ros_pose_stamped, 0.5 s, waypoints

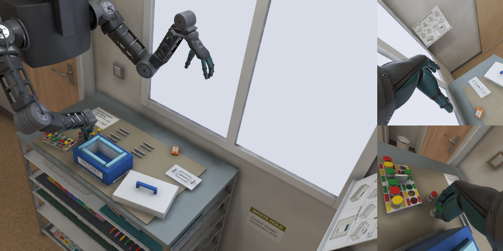R 115 44 58, 0 0 -100, -80 60 0, 12, tips 15 33 124, 24 60 125, 6 60 125, -10 40 63. L 546 342 525, 0 0 -100, -100 0 0, 96, tips 15 12 123, 21 -106 124, 4 -106 125, -13 -107 122. Base. Camera 1332 -798 1270, -45 66 -60, 77 63 11
right_pose: {position: {x: 0.1150, y: 0.0443, z: 0.0581}, orientation: {x: 0.445, y: -0.896, z: 0.001, w: 0.002}}
right_gripper: {position: 0.0116}
right_thumb: {thumb_x: 0.0154, thumb_y: 0.0332, thumb_z: 0.1238}
right_index: {index_x: 0.0240, index_y: 0.0598, index_z: 0.1254}
right_middle: {middle_x: 0.0061, middle_y: 0.0598, middle_z: 0.1249}
right_ring: {ring_x: -0.0100, ring_y: 0.0401, ring_z: 0.0635}
left_pose: {position: {x: 0.5462, y: 0.3422, z: 0.5253}, orientation: {x: 0.707, y: -0.707, z: 0.000, w: 0.000}}
left_gripper: {position: 0.0960}
left_thumb: {thumb_x: 0.0150, thumb_y: 0.0120, thumb_z: 0.1231}
left_index: {index_x: 0.0211, index_y: -0.1057, index_z: 0.1242}
left_middle: {middle_x: 0.0040, middle_y: -0.1062, middle_z: 0.1253}
left_ring: {ring_x: -0.0126, ring_y: -0.1069, ring_z: 0.1215}
base: {forward: 0.0000, left: 0.0000, turn_left: 0.000}

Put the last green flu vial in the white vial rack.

right_pose: {position: {x: 0.1038, y: 0.0362, z: 0.1048}, orientation: {x: 0.427, y: -0.904, z: -0.001, w: 0.002}}
right_gripper: {position: 0.0000}
right_thumb: {thumb_x: 0.0162, thumb_y: 0.0444, thumb_z: 0.1206}
right_index: {index_x: 0.0229, index_y: 0.0535, index_z: 0.1236}
right_middle: {middle_x: 0.0056, middle_y: 0.0539, middle_z: 0.1228}
right_ring: {ring_x: -0.0100, ring_y: 0.0406, ring_z: 0.0584}
left_pose: {position: {x: 0.5462, y: 0.3422, z: 0.5255}, orientation: {x: 0.707, y: -0.707, z: 0.000, w: 0.000}}
base: {forward: 0.0001, left: 0.0000, turn_left: 0.000}
